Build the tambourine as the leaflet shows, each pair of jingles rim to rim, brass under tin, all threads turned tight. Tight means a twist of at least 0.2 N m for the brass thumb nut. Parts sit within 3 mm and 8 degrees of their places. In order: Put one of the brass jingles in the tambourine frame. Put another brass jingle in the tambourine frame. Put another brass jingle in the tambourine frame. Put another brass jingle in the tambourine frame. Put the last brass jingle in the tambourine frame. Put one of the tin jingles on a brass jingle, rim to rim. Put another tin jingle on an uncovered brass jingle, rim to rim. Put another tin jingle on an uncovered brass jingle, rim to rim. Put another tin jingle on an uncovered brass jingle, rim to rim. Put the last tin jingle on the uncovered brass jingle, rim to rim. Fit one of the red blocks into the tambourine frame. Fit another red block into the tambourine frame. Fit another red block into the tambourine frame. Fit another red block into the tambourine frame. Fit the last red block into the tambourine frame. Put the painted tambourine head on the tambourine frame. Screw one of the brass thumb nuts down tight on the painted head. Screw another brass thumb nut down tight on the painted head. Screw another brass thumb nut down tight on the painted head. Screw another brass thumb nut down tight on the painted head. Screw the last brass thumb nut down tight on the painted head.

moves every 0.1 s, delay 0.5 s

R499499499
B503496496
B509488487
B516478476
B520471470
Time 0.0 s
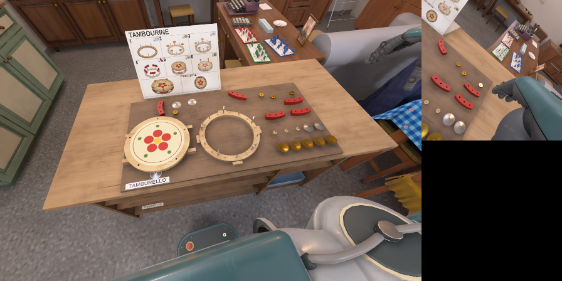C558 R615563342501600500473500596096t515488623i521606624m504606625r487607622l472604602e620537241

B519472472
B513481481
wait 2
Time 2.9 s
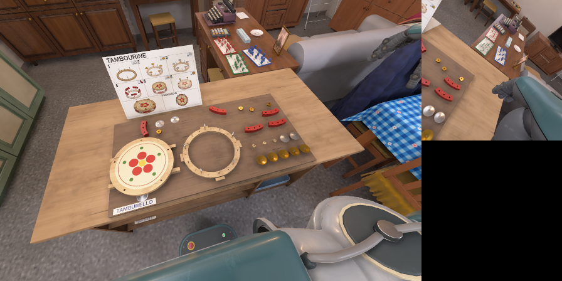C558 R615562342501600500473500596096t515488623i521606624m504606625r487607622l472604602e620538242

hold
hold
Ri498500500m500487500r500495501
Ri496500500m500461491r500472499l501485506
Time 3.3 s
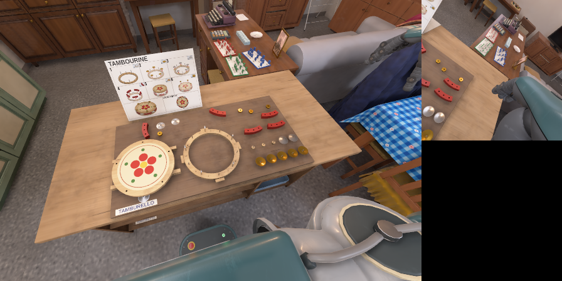C558 R615563342501600500473500596096t515488623i521606624m504606625r487607622l472604602e620537241

Ri495500500m501444468r501440477l505454502
Rm502456454r502443452l507438477
Ri498500500m502480462r506470449l506455454
Rm501495481r502494471l504484459
Rr500500489
Rl501500495
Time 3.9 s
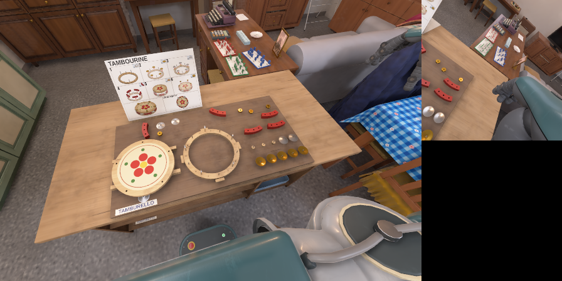C558 R615563342501600500473500596094t515488623i519605624m504588624r487596623l472600604e620537241

Rl501501498
R496500501500499499500
R491502504499497498500
R484504509499495497500
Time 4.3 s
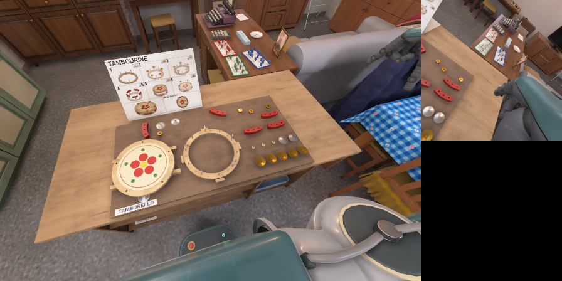C558 R615563342501600500473500596072t515488623i515605624m506544575r491540568l478538563e620537241

R477507513498493496500e500500518
R469510516498491495500e500502523
R462514518497488495500e499503528
R456518519497486494500e498507533
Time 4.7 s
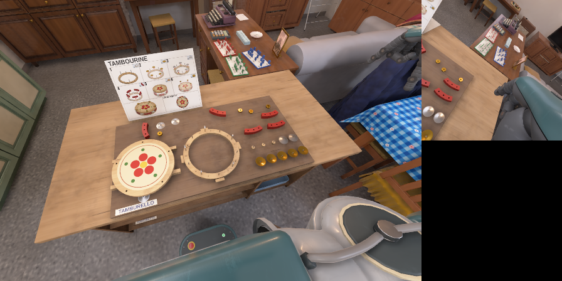C558 R615563343501600500472500596072t515488623i515606624m506543575r490540566l479539560e620537242

R451523518497485494500e497510534
R446527517498484495500e496517536
R443530514498483496500e494521536
R441534510499482497500
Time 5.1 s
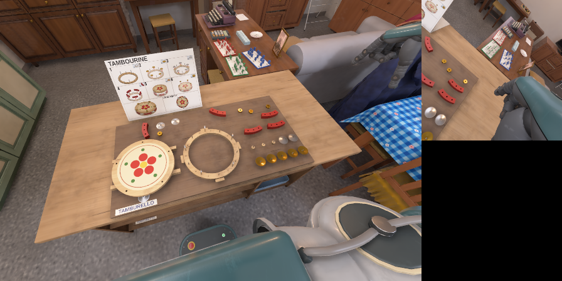C558 R607566347506600498464504593072t515488623i515606624m506543575r490540566l479539560e620538248

R440537504499483498500
R440538499500483500500
R443539494500485502500
R447538490501487504500e487554516
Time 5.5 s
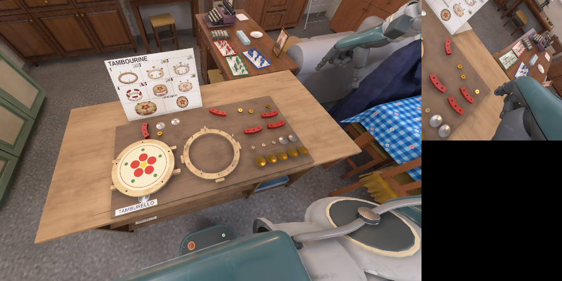C558 R589575355515599496447511584072t515488623i515606624m506543575r490540566l479539560e619542261

R453537486501490505500e485566509
R459539481501493507500e483573499
R467538478501496508500e484564489
R477530478502499507500e485554481
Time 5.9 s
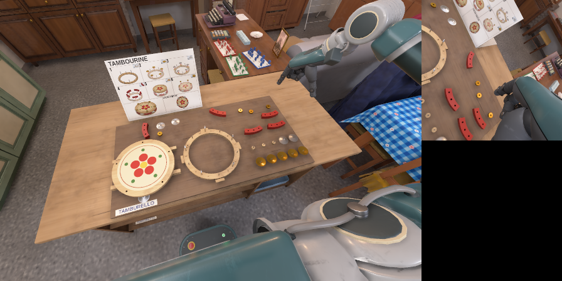C558 R566590357518598498429515569072t515488623i515606624m506543575r490540566l479539560e615554274

R484529477501501507500e485552474
R492527477501504506500e484548468
R499526477500507505500e484543463
R506524476500509504500e485537459
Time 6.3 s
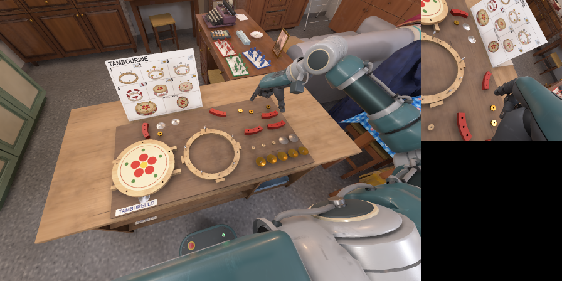C558 R547605353512599501419509558072t515488623i515606624m506543575r490540566l479539560e610576278

R511522476500510503500e486530457
R515520476499511501500e487524457
R517518477499511500500e487518460
R518516478499510499500e489514462
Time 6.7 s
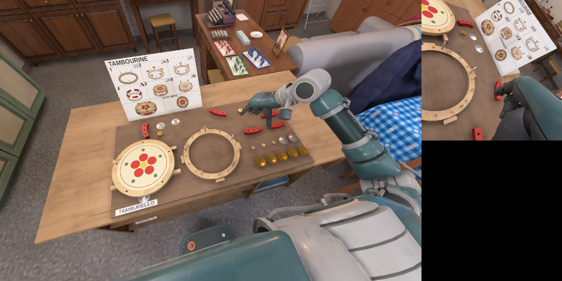C558 R540618343501600503420499560072t515488623i515606624m506543575r490540566l479539560e602601265

R518513479499509499500e490510466
R516510482498508498500e492506472
R513508485498507498500e493504478
R509506489499505498500
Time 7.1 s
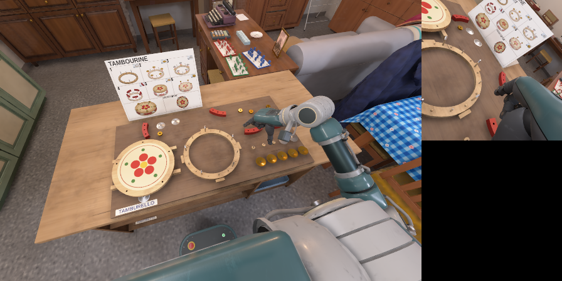C558 R544626335498600503428496569072t515488623i515606624m506543575r490540566l479539560e598610252

R505504493
R502501497
hold
hold
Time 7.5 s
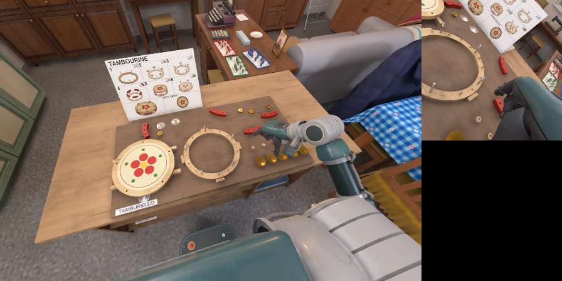C558 R552632327499600501438498578072t515488623i515606624m506543575r490540566l479539560e594614238

hold
hold
hold
R498499499
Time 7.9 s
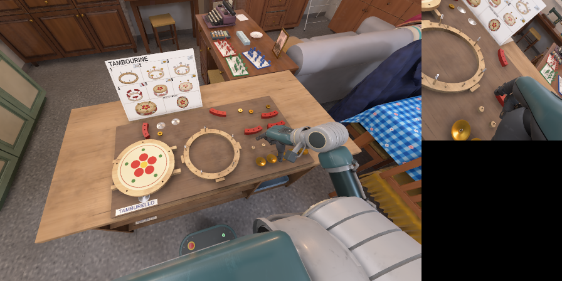C558 R555634324500600501441500581072t515488623i515606624m506543575r490540566l479539560e593615234

hold
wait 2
R499503499t500505501i500496501
R498506499t500510502i500490502
R499510499t500512501i500488501
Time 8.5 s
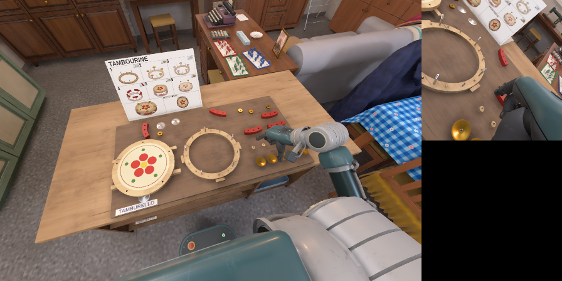C558 R554634324501600500441500581072t515488623i515606624m506543575r490540566l479539560e593615234

R499511500t500511499i500487495
R500515500t500510494i500489491
R499518499t500511488i500489485
R499522499t500510485i500496492
R499523499t500504491i500497494
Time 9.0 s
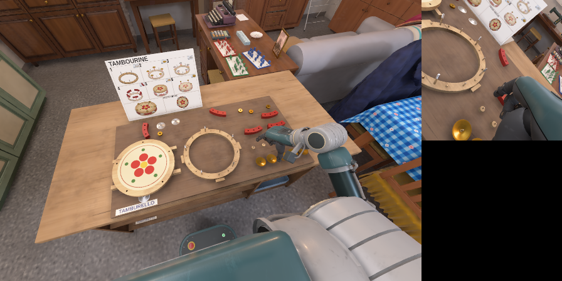C558 R554635324501600500441500581064t515493624i515600625m506543575r490540566l479539560e592615233

R499524500t499501499i500498498m500500499
R499524500t500503501i501494497m500500498r500501498l500500498
R499521500t500501499i500499500m500500499r499500500l500500499
R499518500t500504498i500498500m500500499r500500499l500500499
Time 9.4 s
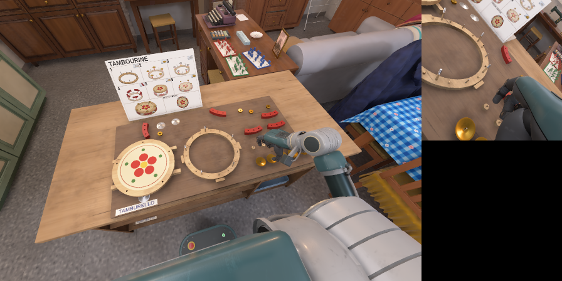C558 R554642324501600500441500581036t516511616i515580613m506543575r490540566l479539560e590616230

R499515499t500499498i499503500m500500501r500500501l500500501
R499512499
R500508499500501500500
R500505500i500501500
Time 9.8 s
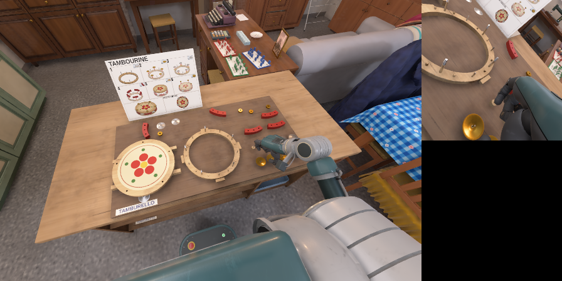C558 R554650324501600500441500581031t515514611i516577609m506543574r490540565l479539559e588618228

R499503500
hold
hold
hold
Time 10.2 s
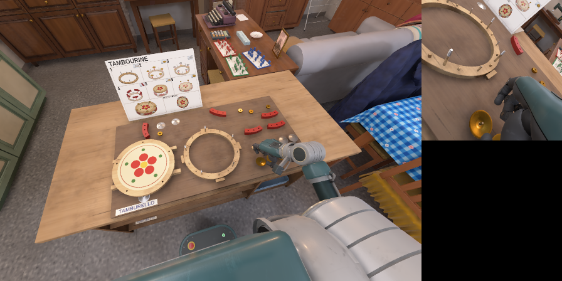C558 R554657324501600500441500581031t515515609i516579609m506543574r490540566l479539559e586619227

R500504498e497502498
R500509497e495503496
R500512497
R499512498
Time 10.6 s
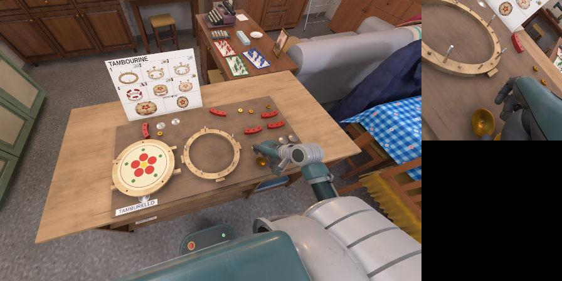C558 R554659324501600500442500581032t515515609i516579609m506543574r490540566l479539560e586619227

R499510499
R499508500
hold
hold
hold
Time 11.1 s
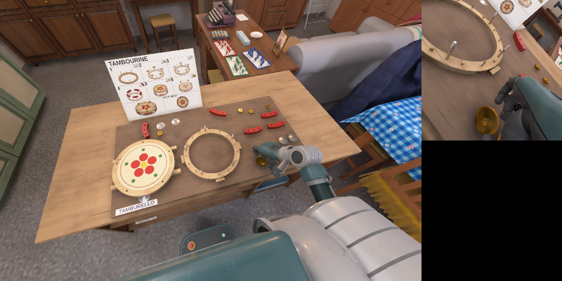C558 R555661324501600500442500581032t515515609i516579609m506543574r490540566l479539560e584620226

Rt501502498i501497498
Rt501504498i501495499
Rt501504498i501496499
Rt500505499i500495500
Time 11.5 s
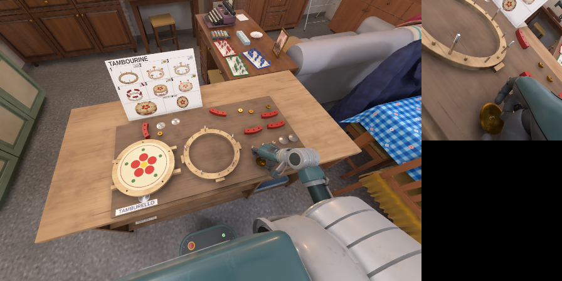C558 R555665324501600500442500581032t515515609i516579609m506543574r490540566l479539560e584620225

Rt500501499i500499499
Rt500502500i500497499m500500499r500500499l500500499
Rt500503500i501496499m500500497r500500497l500500497
Rt500504500
R499497499m500500497r500500497l501500497
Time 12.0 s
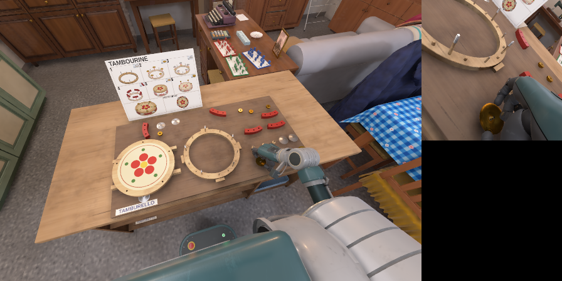C558 R555665324501600500442500581026t516518607i517575608m506543574r490540566l479539560e584620225

R499493499i500496499m500500497r500500497
R499490499t501504499m500500497r500501498l500501498
R499487499r500501498
R498477499500499500500m500501498
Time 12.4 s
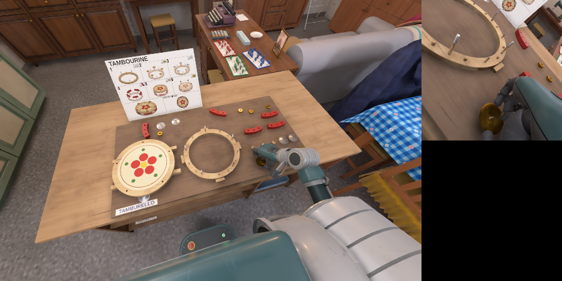C558 R555665324501600500442500581025t516519607i517574607m506543572r490540564l478539558e584620225

R494467498
R476467492500498500500
R455475485500497500500e491507503
R440486481500497500500e480514502
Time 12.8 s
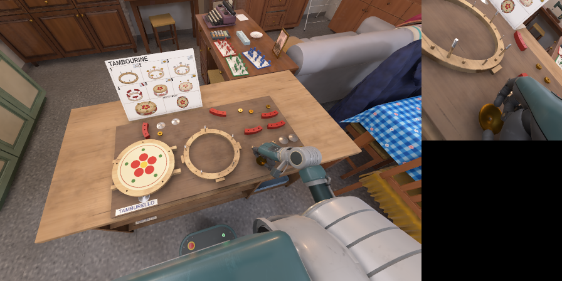C558 R555662323501600500442500581024t517520607i516573607m506543569r490541561l479540555e584620225

R435494480500498500500e474517502
R434500479499497500500e471518501
R435502479500497500500e467518501
R442510481500497500500e467515497
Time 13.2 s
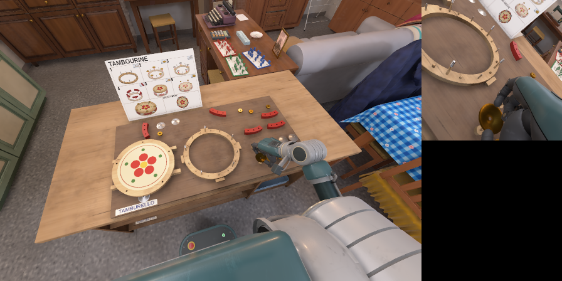C558 R546649321501600500440500580024t517520607i516573608m506544567r490541560l478540554e585619227

R451518484
R470523490500498501500
R487522495
R498515499500499500500
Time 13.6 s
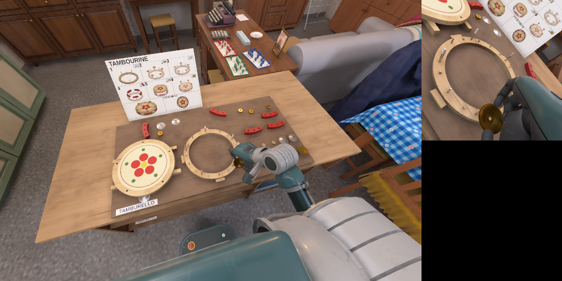C558 R524648314501600500437500578024t517520607i516573608m506544567r490541560l478540554e577625227

hold
hold
R499500499
hold
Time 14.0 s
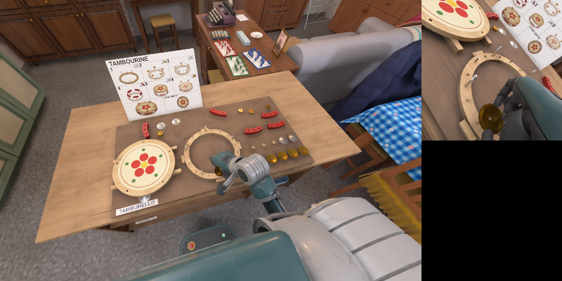C558 R508655308501600500435500576024t517520607i516573608m506544567r490541560l478540554e566630225

hold
R500501499
hold
R499502499
R499503499
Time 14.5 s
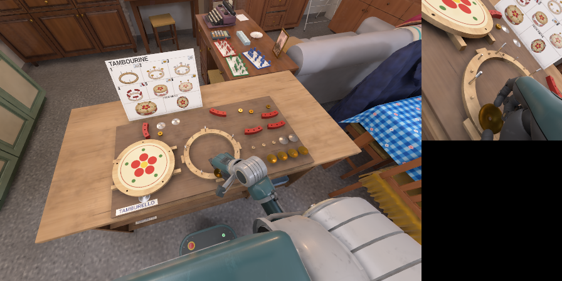C558 R507658308501600500435500576024t517520607i516573608m506544567r490541560l478540554e566629224

R499505499
R500509499
R499514499
R499513499
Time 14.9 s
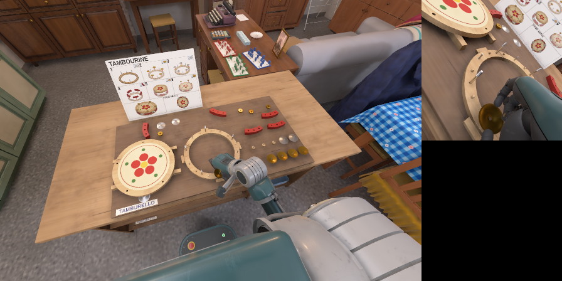C558 R507658308501600500435500576024t517520607i516573608m506544567r490541560l478540554e566629224

R499507500
hold
hold
Rt499503499
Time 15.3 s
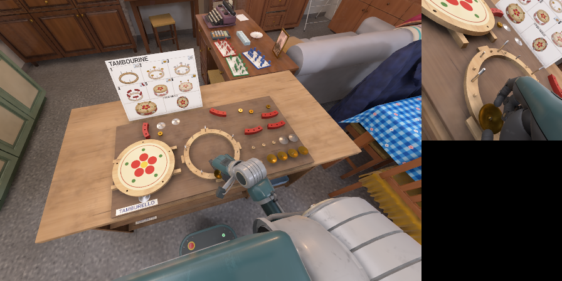C558 R507662308501600500435500576024t517520607i516573608m506544567r490541560l478540554e566629223

Rt500501500i500499500
Rt500499500i500501500
Rt500498500
Rt499498500i500502500
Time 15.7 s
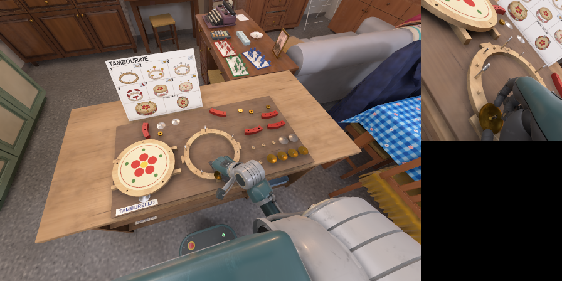C558 R507664308501600500435500576024t517520607i516573608m506544567r490541560l478540554e566629222

R499499500t499497500i499503500
R499493499t499496502i499505502m500500501r500500501l500500501
R499484499m500499504r500500502l500500502
R502470500500501500500t500498501i500502501m500499505r500499504
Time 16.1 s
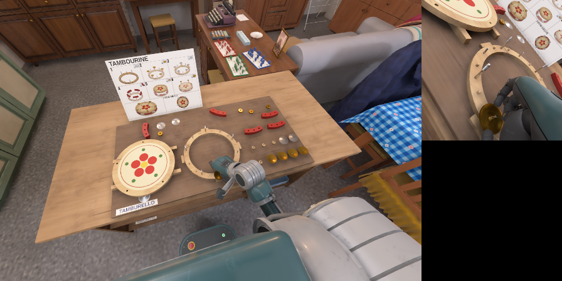C558 R507664308501600500435500576025t517519607i516574608m506544567r490541560l478540554e566629222

R508461503m500500505r500499504l500500502
R527467509500503500500r500500502e514497511
R547480515500505500500m500500502r500500502l500500502e525491505
R560492518499506500500l501499502e531485499
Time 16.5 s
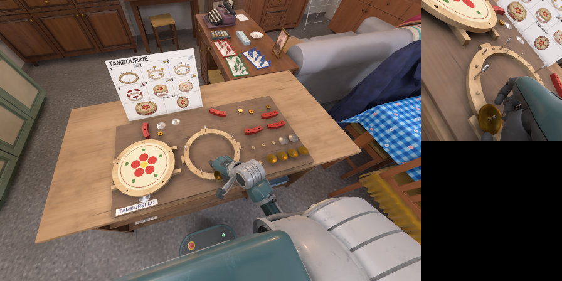C558 R507661308501600500435500576032t516515608i516579609m506544569r490541561l478540555e566629223

R563497519500506500500l501499502e532483498
R563500519500506500500e529483498
R563500519500506499500e525484499
R563500520500505499500e522485501
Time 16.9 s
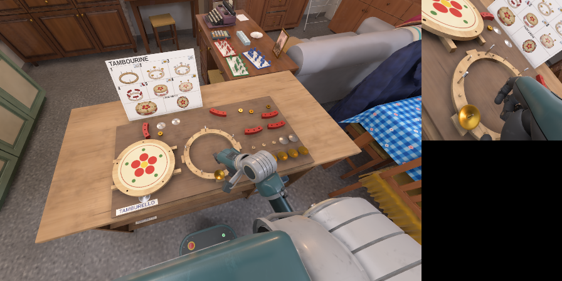C558 R515649311500600501437500578032t516514608i516579609m506544573r491540564l478540557e569629226

R562500519500505499500
R562500519500506500500
R561502519500506500500
R555511517500506499500
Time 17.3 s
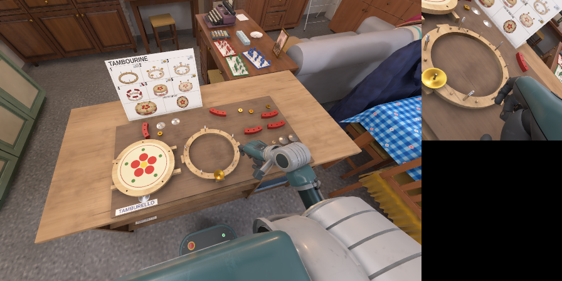C558 R539648318500600500444500583032t516514608i516579609m506543574r491540566l479539559e581622226

R545520514500506499500
R527525508500505499500
R511522503
R500514500501501499500
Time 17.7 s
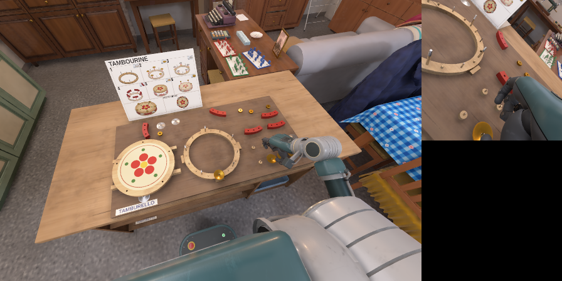C558 R568649327500600500451500587032t516514608i516579609m506543574r491540566l479539559e590616228

hold
hold
hold
hold
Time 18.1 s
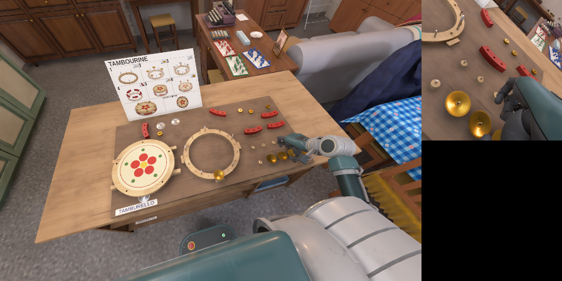C558 R580656331500600499456501590032t516514608i516579609m506543574r491540566l479539560e591615230

R499504499
R499509498
R499513498
R499513499
R500510500
